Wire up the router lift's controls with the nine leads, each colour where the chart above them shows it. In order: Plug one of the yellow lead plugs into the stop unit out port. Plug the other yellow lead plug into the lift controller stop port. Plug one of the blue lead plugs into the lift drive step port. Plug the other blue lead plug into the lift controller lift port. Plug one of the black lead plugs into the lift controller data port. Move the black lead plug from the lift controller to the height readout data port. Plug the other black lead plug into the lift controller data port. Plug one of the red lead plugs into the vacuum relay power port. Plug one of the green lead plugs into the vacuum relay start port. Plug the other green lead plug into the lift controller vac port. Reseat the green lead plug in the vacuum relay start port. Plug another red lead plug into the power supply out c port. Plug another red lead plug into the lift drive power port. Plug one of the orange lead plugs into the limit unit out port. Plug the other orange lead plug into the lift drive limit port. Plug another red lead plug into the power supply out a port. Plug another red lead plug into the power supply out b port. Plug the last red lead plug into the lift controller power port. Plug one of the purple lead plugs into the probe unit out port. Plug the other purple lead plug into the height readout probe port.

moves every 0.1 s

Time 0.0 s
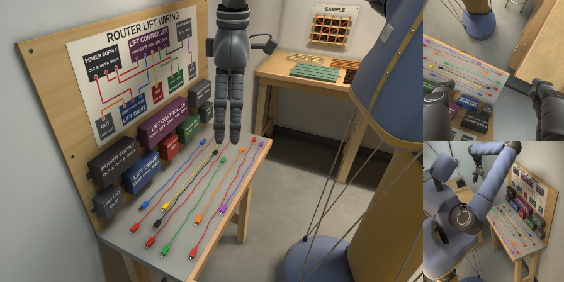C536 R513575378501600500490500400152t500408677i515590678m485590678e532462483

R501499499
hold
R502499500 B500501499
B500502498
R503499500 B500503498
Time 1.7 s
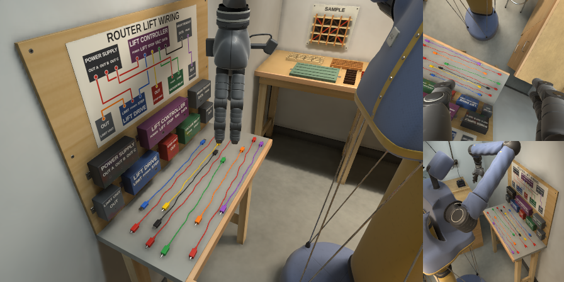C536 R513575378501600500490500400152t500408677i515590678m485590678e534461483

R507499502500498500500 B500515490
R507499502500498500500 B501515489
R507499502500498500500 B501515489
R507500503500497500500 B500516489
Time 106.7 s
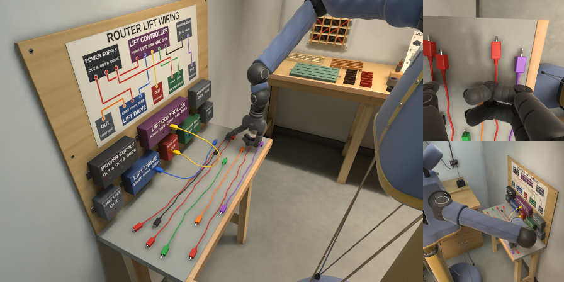C536 R547693501491600501589508455067t500385662i515475619m485475619e618547565

R500509499
R504507497
R511504494
R518500492
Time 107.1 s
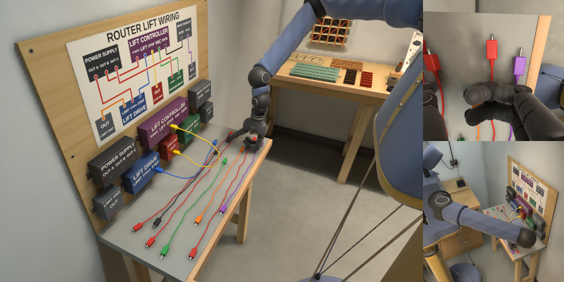C536 R549696500491600501589509455068t500385661i515475619m485475619e618548565

R523499490t500501501
R522497490t500502502
R513491493
R502482498t500502502e503488502
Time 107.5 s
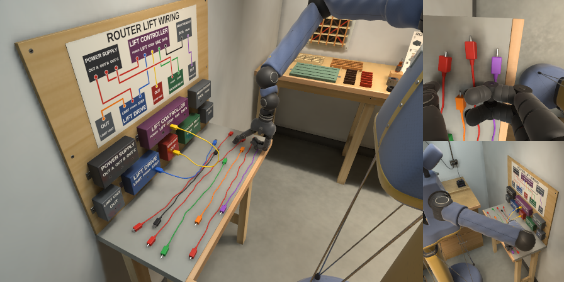C536 R556694497490600501589509455066t500386663i515475619m485475619e622549566

R499471499t500501500
R501464498t500499499
R504464497
R504470497
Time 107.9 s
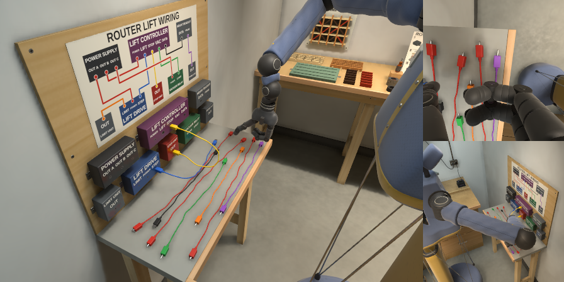C536 R556680497490600501589509455066t500386662i515475619m485475619e626541568

R503482498
hold
hold
hold
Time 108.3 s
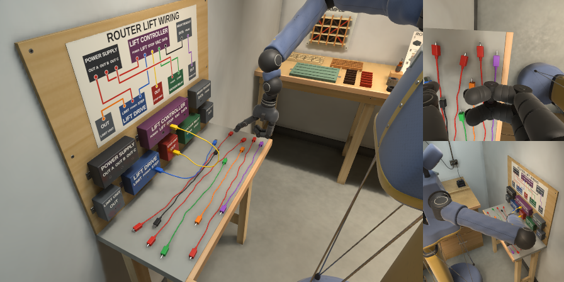C536 R557678497491600501589509455067t500385662i515475619m485475619e626539568

R500496499
R500493499
R500490498
R501489498
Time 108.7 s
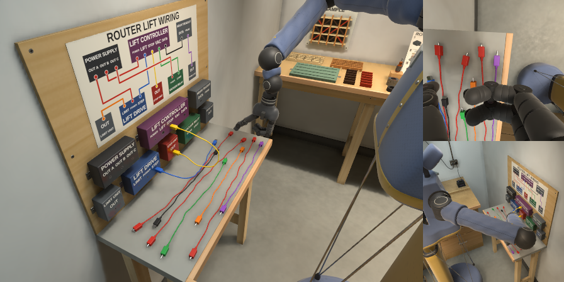C536 R557675497491600501589509455067t500385662i515475619m485475619e627538568

R501490498
R500492499
R500495499
hold
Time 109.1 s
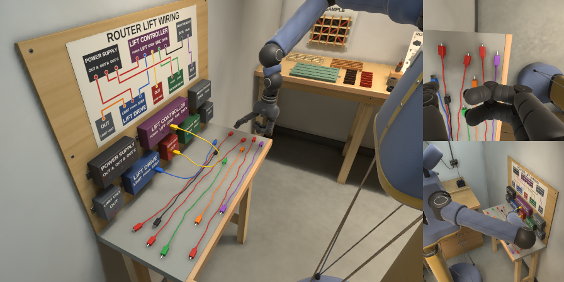C536 R557673497491600501589508455067t500385662i515475619m485475619e628537568

hold
hold
Rt500526513i500546551m500545551
Rt500550515i500580560m500579560
Rt500535511i500590548m500589547
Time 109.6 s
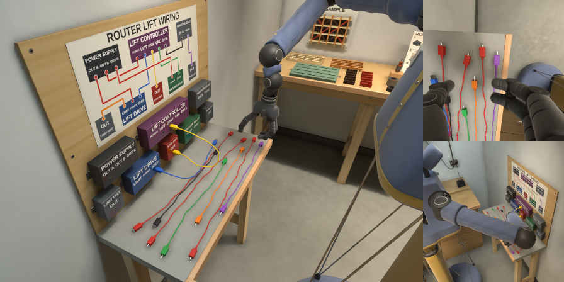C536 R557673497491600501589508455082t500419676i515524674m485523674e628537568

Rt500508502i500569515m500569515
Rt500486500i500545501m500545501
Rt500488501i500529498m500530498
Rt500494501m500517498
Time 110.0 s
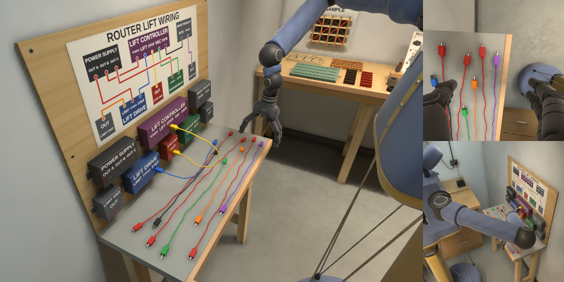C536 R557673497491600501589508455151t500412677i515585679m485585679e628537568

Rt500498501i500508499m500508499
Rm500503500
Rt500497499
hold
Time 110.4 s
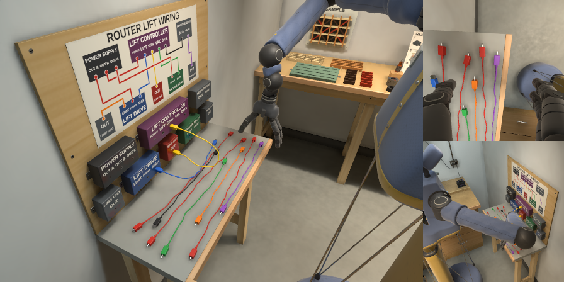C536 R557673497491600501589508455152t500410677i515590678m485590678e628537568

R500498499500502500500t500507499i500491500m500492500
R498498499500505500500t500511500i500488500m500488500e499498500
R496499499499509500500t500511500i500489500e497498498
R493499500499514500500t500509499i500490499m500490499
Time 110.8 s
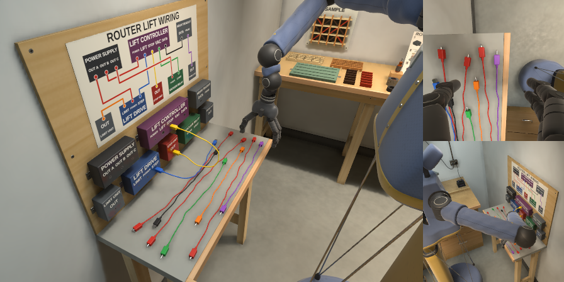C536 R555673497491600501584508447135t500421677i515578679m485578679e626536568

R492499501498518500500t500507499i500489499m500490499
R492499501498519500500t500506500i500489500m500489500
R492499501498519499500t500506500i500488500m500488500
R491499500498519499500t500507500i500487500m500488500
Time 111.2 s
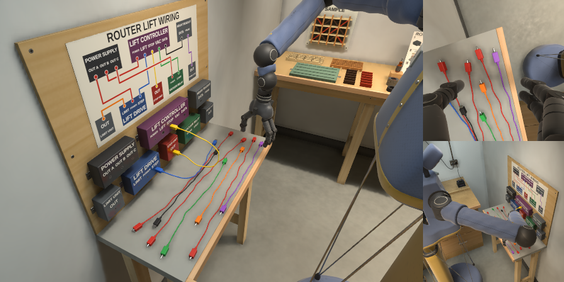C536 R552673498492600500566505425113t500429677i515564678m485564678e624537568

R490499500498519500500t500508500i500488500m500488500
R490499501498519501500t500508500i500488500m500488500e499501499
R490499501498519501500t500508500i500488498m500488500
R489499501498519501500t500509500i500488494m500488496
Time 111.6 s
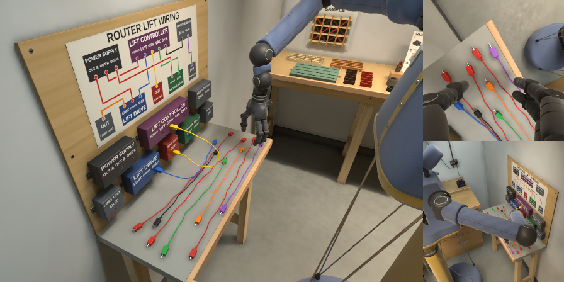C536 R547673499492600499543503410088t500438677i515548677m485550678e623537567

R490499501499519500500t500509500i500488488m500488490
R489499501499519500500t500510500i500487484m500487483
R488499501498519501500t500510499i500489488m500489486
R488500502498518502500t500512493i500489494m500489492e500501500
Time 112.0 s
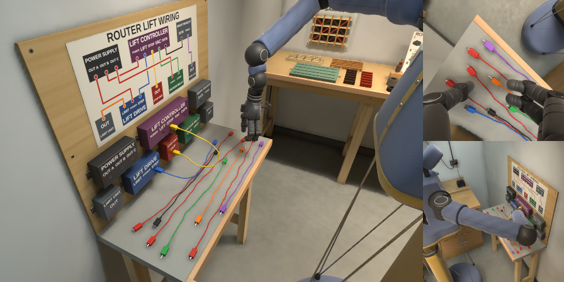C536 R542674500491600499516500401060t500451676i515532661m485533661e621539567

R488499502499518502500t500512487i500490498m500490497e497501499
R487499502499517501500t500512484i500494500m500494500
R487500501499516501500t500511489i500495500m500495500
R486500501499514501500t500509494m500496500
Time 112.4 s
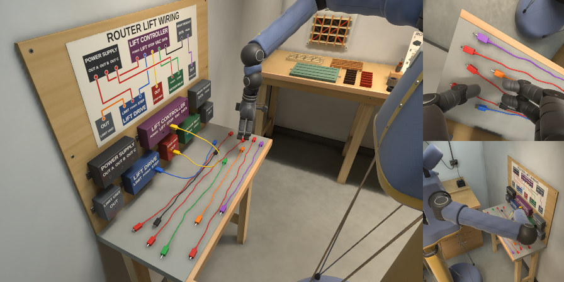C536 R536674501490599500491499400036t500466660i515524660m485525660e618540566

R488500502499513501500t500507498
R489500502499512501500t500505500
R489500501499510502500t500505500
R489500501500509501500t500504499i500498499m500499499
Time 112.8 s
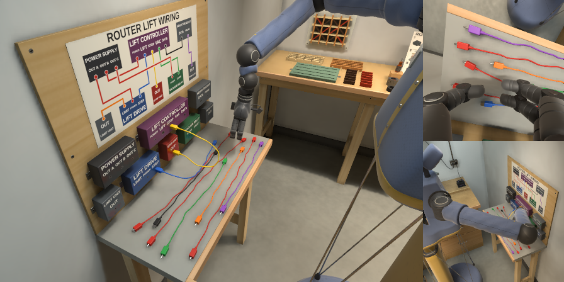C536 R531675502488599500475497403027t500473659i515523660m485523660e616541565

R489500501500508501500t500507497i500495498m500496498
R489500501500507501500t500501499i500498499m500498499
R490501501500506501500t500504499i500496499m500496499
R490501501500505501500t500499502i500503501m500502501e494500498
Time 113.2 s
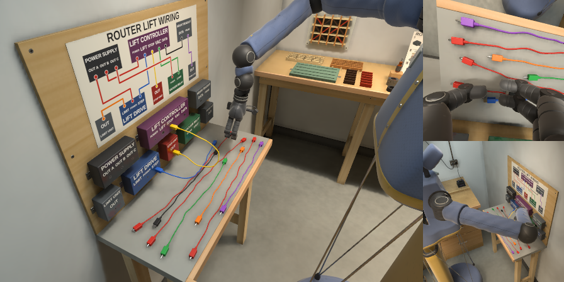C536 R527676503488599501465497406019t500477657i515519659m485520659e613542564

R491500500500505501500
R491500501500505501500
R492501501500505500500
R491501501500505500500
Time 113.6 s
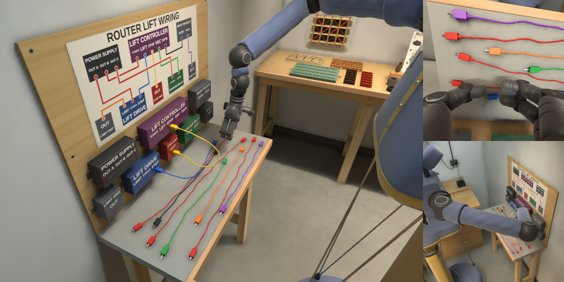C536 R523677504487599501459496409023t500476659i515522660m485522660e610543563

R491501500500505501500
R492501501500506501500
R493501501500506501500
R493501500500507501500
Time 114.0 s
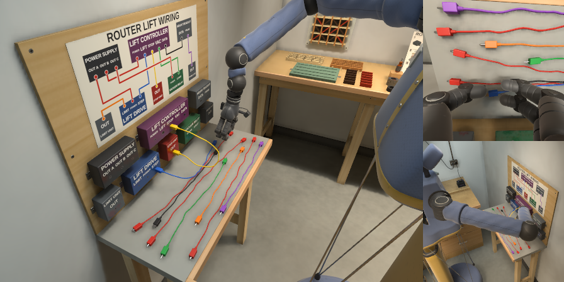C536 R519678505486599502451495413023t500476659i515523660m485522660e608544562

R493501500500507501500
R493501501500508501500
R493501501500510501500
R493502500500511501500
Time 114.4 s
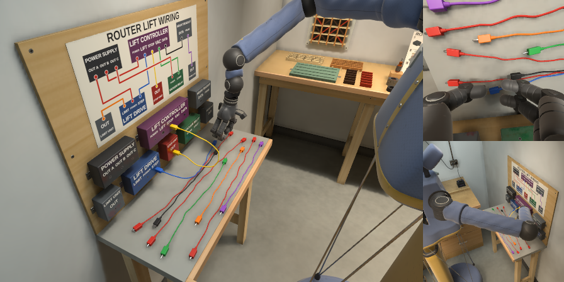C536 R516679506486599504440494420023t500476659i515523660m485522660e606546562

R492502499500513502500e495503498
R493502500500514502500
R493501500500515502500
R494502500500516502500
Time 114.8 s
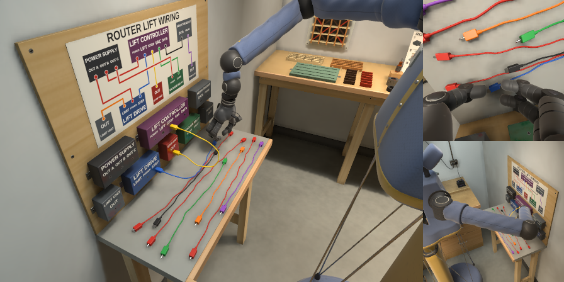C536 R512680506484599506425492434023t500476659i515523660m485522660e604547560

R494502500500518502500
R495502500500519502500
R494501499501519502500
R495501500501518502500e492505496
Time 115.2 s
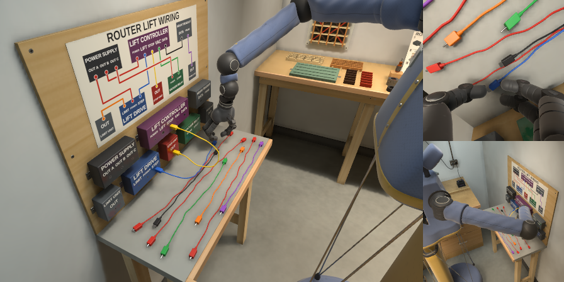C536 R510682507484598511410490457023t500476659i515523660m485522660e601550559

R495501500501519503500e492504496
R496501500501519502500
R497501499501519502500
R496501499501519502500
